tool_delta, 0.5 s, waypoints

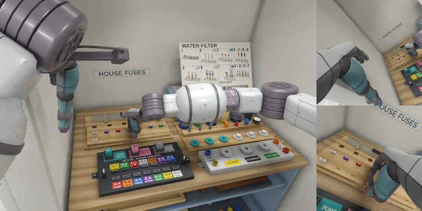R -77 608 749, -16 99 0, -27 -4 96, 0, tips 24 46 133, 28 66 135, 9 54 88. L -191 241 400, -19 96 18, 34 24 -91, 119, tips 22 14 152, 30 -130 154, 6 -130 154. Base. Camera 650, 4 52 85, 100 -7 0

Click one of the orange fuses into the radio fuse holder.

R485433454500500500500t501507497i501493497m500500497 L500500499 B499500500
